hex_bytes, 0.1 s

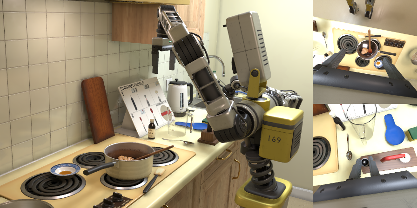R 309 510 1862, -51 82 27, 47 0 88, 22. L 38 221 1410, 0 100 0, -55 0 -84, 110. Base. Camera 673, 1 25 97, 100 -4 0

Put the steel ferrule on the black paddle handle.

7F1806828800800800E15800800800800800800000800800800
